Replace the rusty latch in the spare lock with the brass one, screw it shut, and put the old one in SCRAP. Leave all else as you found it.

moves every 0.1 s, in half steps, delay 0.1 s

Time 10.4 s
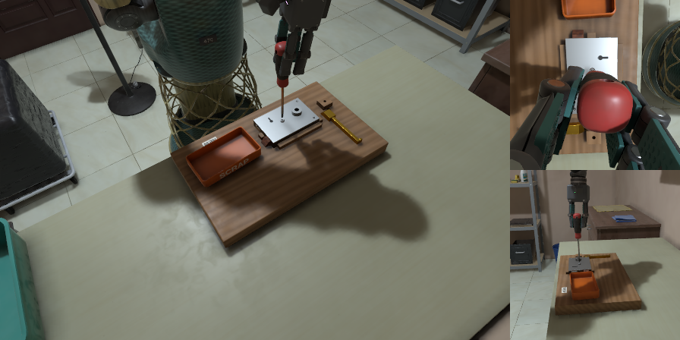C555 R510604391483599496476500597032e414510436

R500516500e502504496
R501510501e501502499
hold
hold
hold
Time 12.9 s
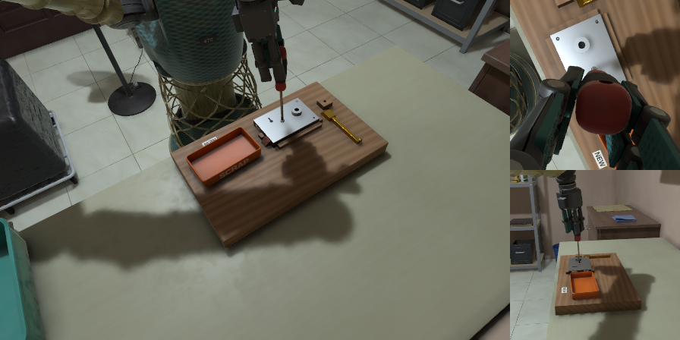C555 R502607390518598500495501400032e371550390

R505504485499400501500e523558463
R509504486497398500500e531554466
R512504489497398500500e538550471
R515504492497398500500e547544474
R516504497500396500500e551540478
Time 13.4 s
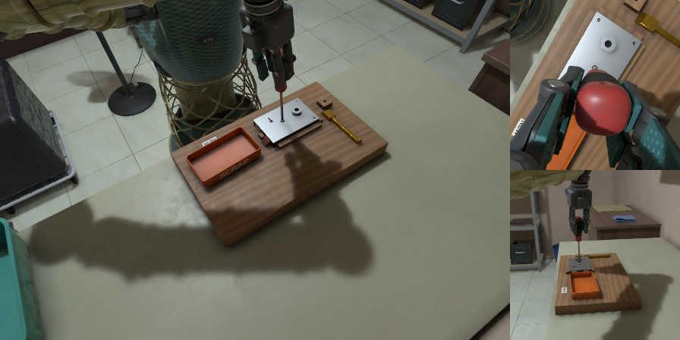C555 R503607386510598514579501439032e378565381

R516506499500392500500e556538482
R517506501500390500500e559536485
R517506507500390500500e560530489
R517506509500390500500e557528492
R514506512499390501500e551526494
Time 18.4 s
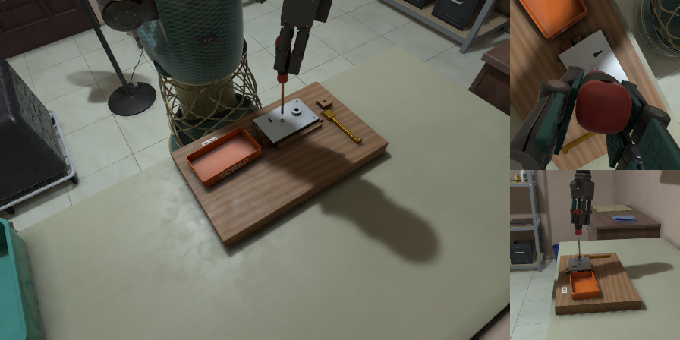C555 R510600388484599504530501595032e436505465

hold
hold
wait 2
R499500501
hold
hold
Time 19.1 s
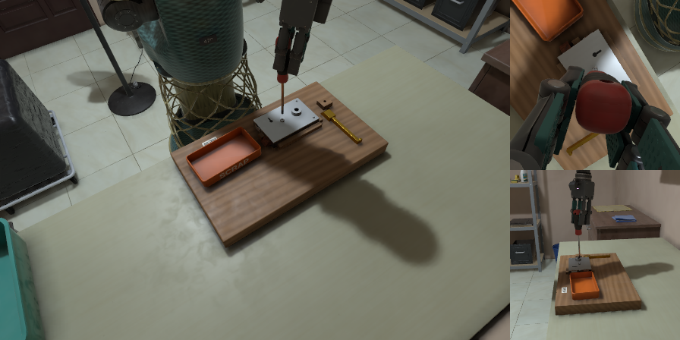C555 R510600388485599504533501595032e436505465

hold
R501514501
R500526503
R500526503
R501518501
R499516501e500502492
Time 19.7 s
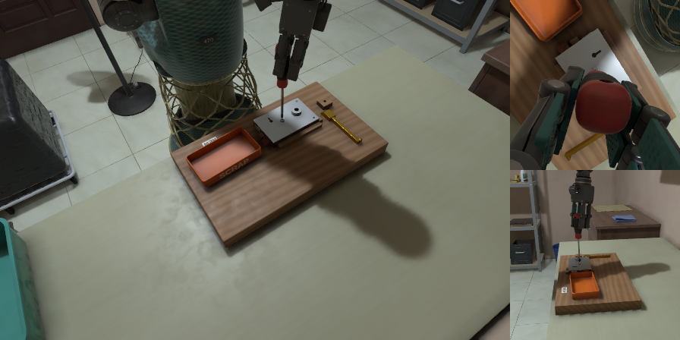C555 R510605388485599504532501595032e437506464

R499514501500496500500
R500508503500478500500
R503508506500454500500
R504508510501424501500e462494473
R502508514501402501500e441492462
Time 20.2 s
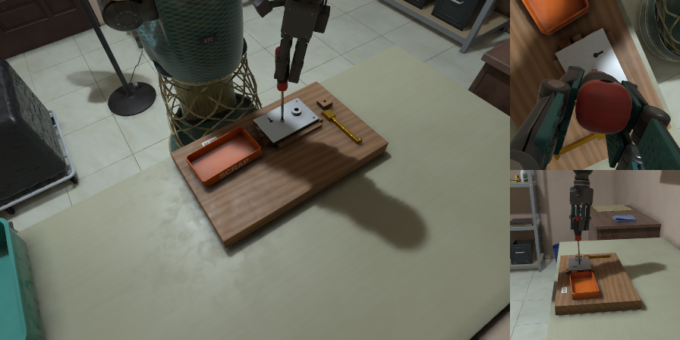C555 R510606389484599501516501599032e435506463

R496508517501392499500e426490454
R492508515504388499500e416494443
R491508514506388500500e411500432
R489508512507388502500e408510422
R487506509506390503500e404518414
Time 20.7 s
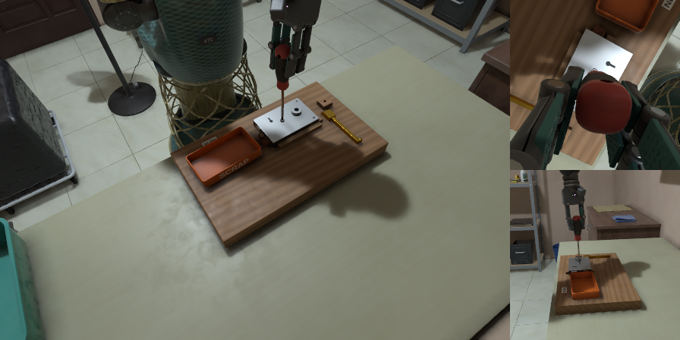C555 R509607393490598485425503566032e416503453

R483506505504390502500e403528407
R482506500504390502500e403540402
R482506498503388503500e408554395
R483506493503388503500e416564392
R483506491503388503500e425574393
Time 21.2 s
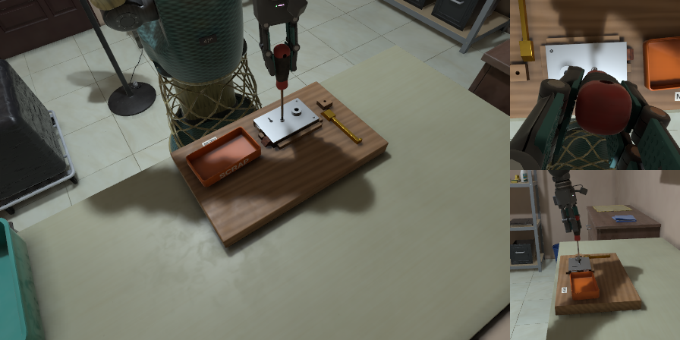C555 R505607394507598483405501468032e390511430

R488504487503392503500e439582399
R489504485503394503500e454586407
R494504484500394503500e466584415
R497504484499398501500e480580424
R501506483500400500500e492576434
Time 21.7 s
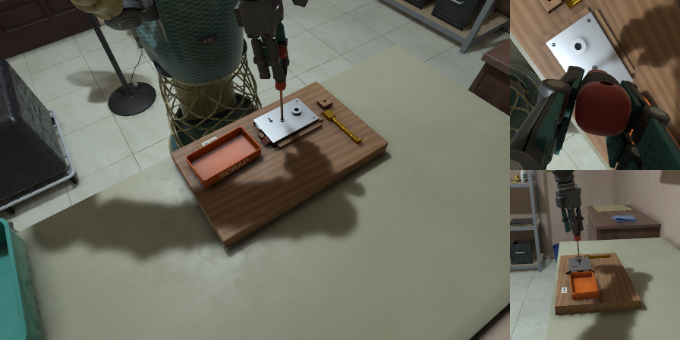C555 R502607391516599497478501402032e375531405

R504506483500398500500e504572439
R508506485500398500500e515568446
R511506488500396500500e528564450
R513506491500394500500e536560457
R515506492500392500500e544554463
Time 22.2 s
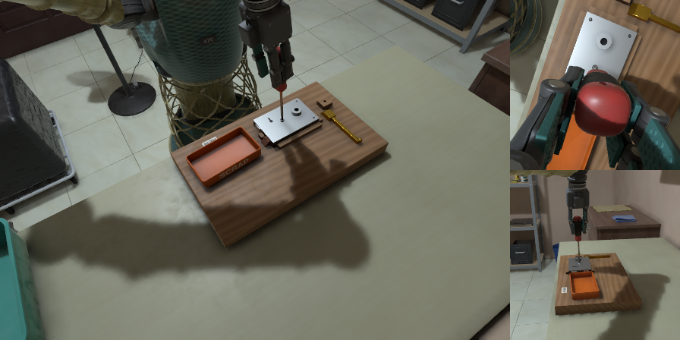C555 R503607387511599511567501426032e376550390

R516506497500394500500e550548469
R517506501500392500500e552544474
R517506504499388501500e556540479
R517506507499388501500e553536481
R515506508500388500500e550534484
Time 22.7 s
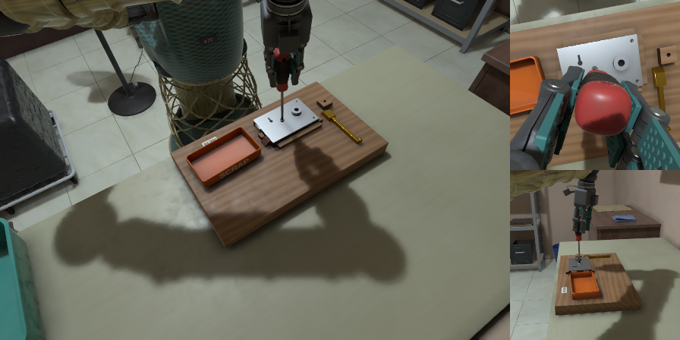C555 R507606386496599516598501519032e390562382

R512506511500388500500e543530488
R511506512500396500500e533512497
R508506512500416500500e518488508
R504506510501440499500e508488506
R501506504501470499500
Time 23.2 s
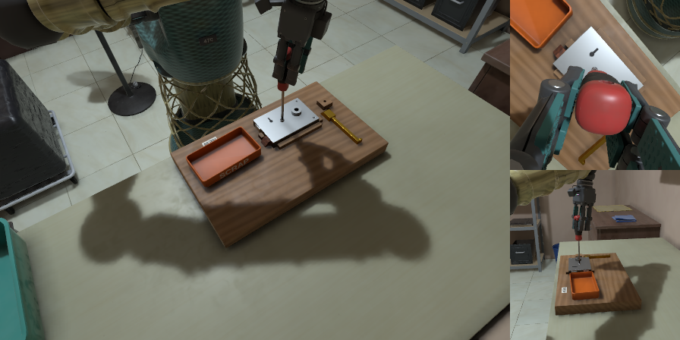C555 R511606388484599505540502591031e400565381

hold
hold
hold
R497496500501504499500
R496486498501512499500
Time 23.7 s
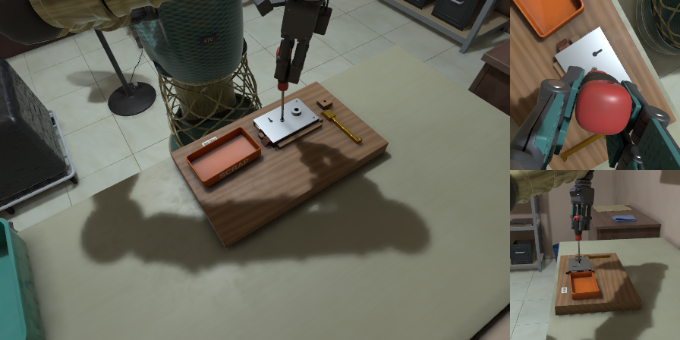C555 R511606389484599503528502596031e401564381

R494476497501524499500
R496474496500540500500
R496478493500568500500e482478510
R492482491500592500500e473476511
R486488491500606500500e462472515
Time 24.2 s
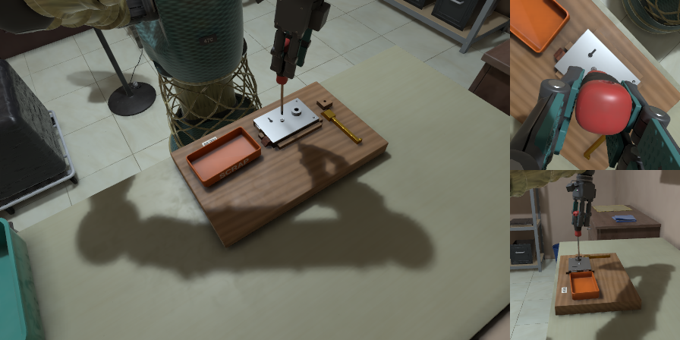C555 R510601388487599509559501581031e398560383

R488494495500608500500e457468518
R487498498500610500500e451464520
R484498501501610499500e449462524
R484498503501608499500e450460529
R487496506500606500500e456454535
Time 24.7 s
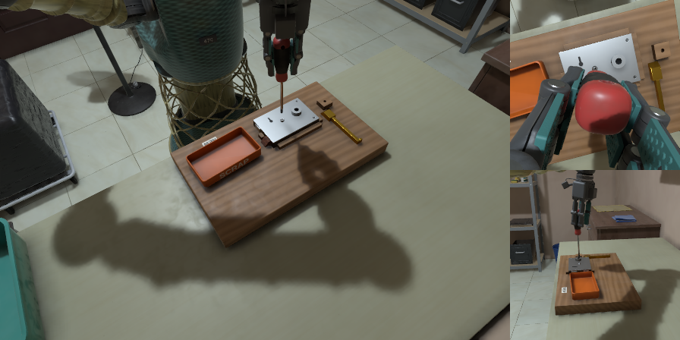C555 R506600386501599516600501490031e386551388

R490498509500606500500e461448541
R491498511500606500500e467444546
R492498512500606500500e476438554
R496498514500604500500
R499498517501604499500
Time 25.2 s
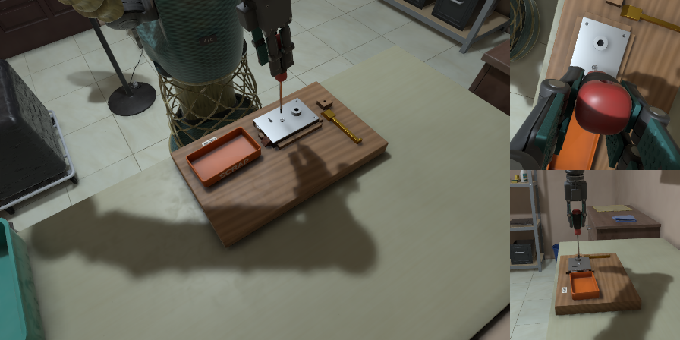C555 R503600388514599507544501410031e376536400

R502496517501604499500e513428577
R505496514501608501500e528426585
R508498515501608501500e546424596
R512500513500610500500e558426603
R512500511500612500500e572432607
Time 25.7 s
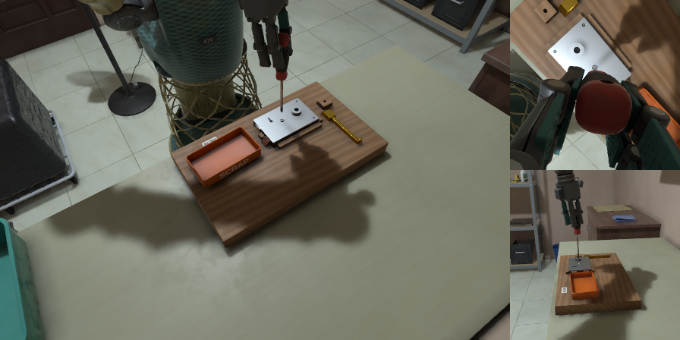C555 R503600392513599493447501415031e381515423

R514498506500612500500e585442609
R515498505500610500500e592456605
R515500502500610500500e598468600
R514500498500610500500e603480590
R514500495500610500500e602492580
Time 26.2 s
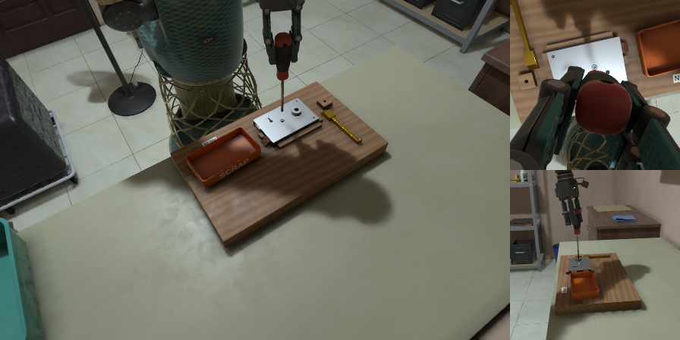C555 R507600394500599485400501506031e405501451

R513500491500610500500e601502570
R511500488500608500500e597510560
R508500488500608500500e591518550
R505500488499604501500e579522539
R502500487499596501500e549518510
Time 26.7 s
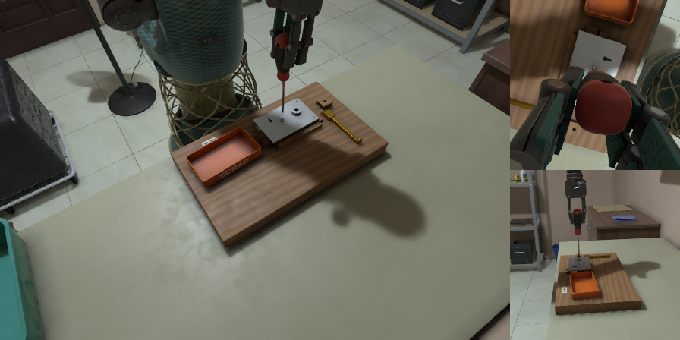C555 R510600391487599493456501590031e432502469

R501500489500586500500e525512489
R496500490499572499500e504506478
R497500494500554500500e500504482
R497498497500528500500
R500500500500508500500
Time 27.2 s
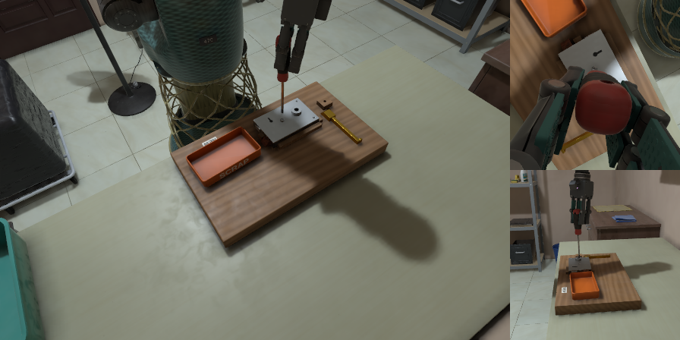C555 R510600389485599504529501596031e439506468

R500500500
hold
hold
R500502500
R499514501
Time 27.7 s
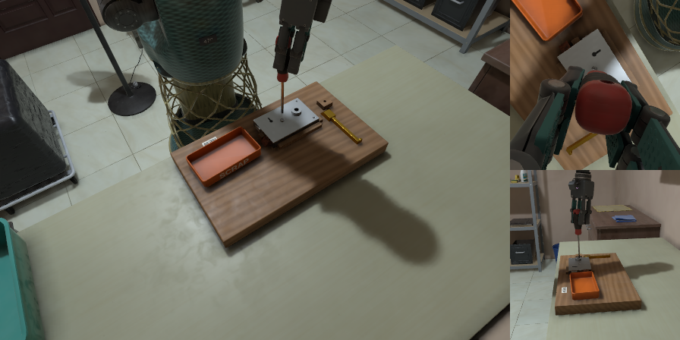C555 R510600388485599504533501595031e439506468

R499526501
R500526500
R500520500
R499514501
R500512503501496499500e493500490
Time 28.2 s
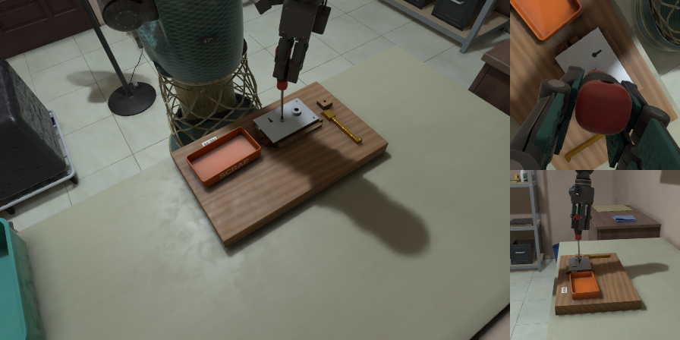C555 R510606388485599504533501595031e440506467

R501508504500478500500e468496464
R503508506500454500500e453494454
R501508510501424499500e443492455
R499508514501402499500e436492456
R498508515503392500500e429492451
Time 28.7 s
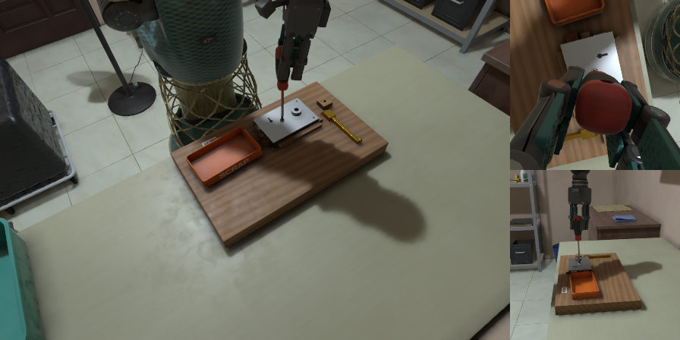C555 R510606390484599496489502599031e432505461

R495506515506388500500e421496442
R491506514506388500500e411502432
R488506514506388500500e406510423
R485506511504388502500e405520413
R483506505506390503500e407530406
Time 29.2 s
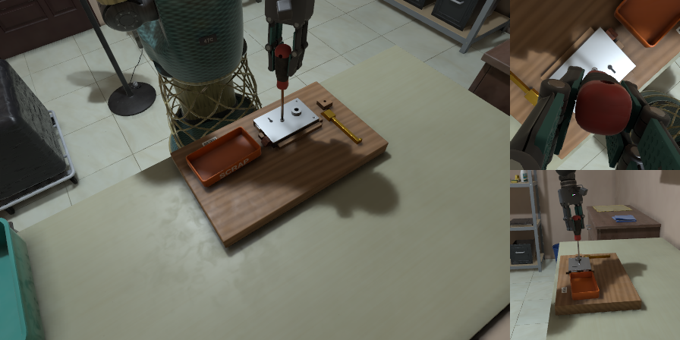C555 R508606394495598483408502540031e410504448

R483506502504390504500e409542402
R482506498503390503500e413554398
R483504493503388503500e419564395
R485504489503390503500e431568403
R489504488503402503500e450562424
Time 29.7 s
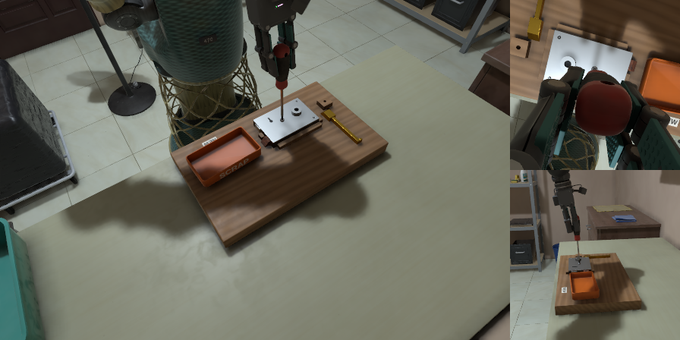C555 R504607394511599487420501440031e386515424

R491504490500412503500e464558436
R493504490500412503500e471562435
R495504486500408503500e478570428
R498504483500402503500e487576429
R502504485499398501500e498574435
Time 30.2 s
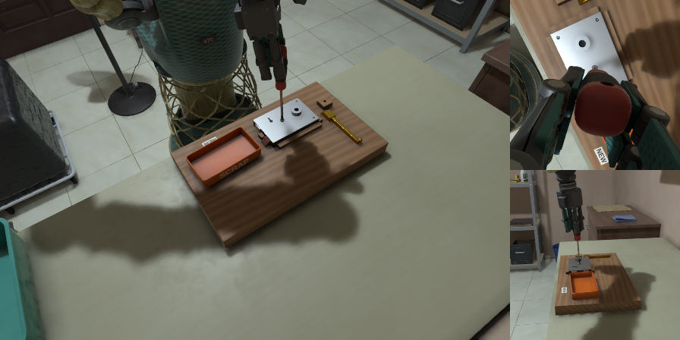C555 R502606390516599500495500400031e375532405

R505506485500398500500e507568442
R508506488500396500500e517566447
R509506489500396500500e528562453
R512506492500394500500e536558459
R516506494500392500500e544554463
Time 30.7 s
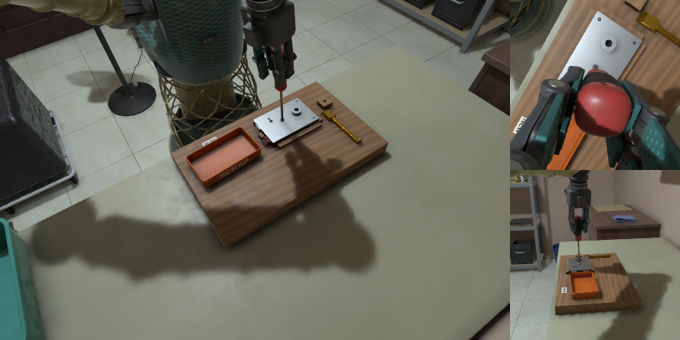C555 R503606386509599512580500440031e377549390

R517506498500392500500e550548469
R517506501499390501500e552542474
R515506505499390501500e553540479
R515508508500388500500e549536483
R514508509500388500500e546532485
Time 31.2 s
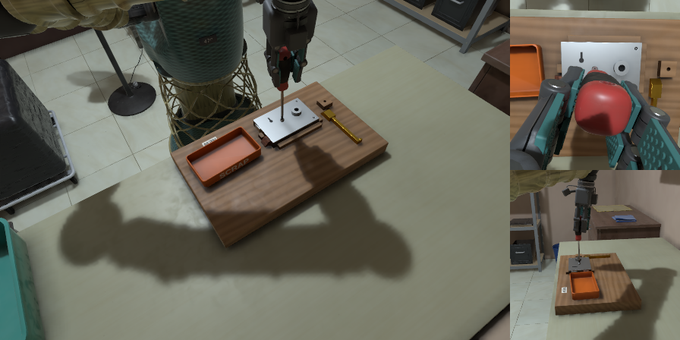C555 R508606386494599514593501537031e391561382

R512508511500388500500e540530488
R509508510500402500500e526512496
R507508510500424500500
R501508507501454499500
R500508503501480499500
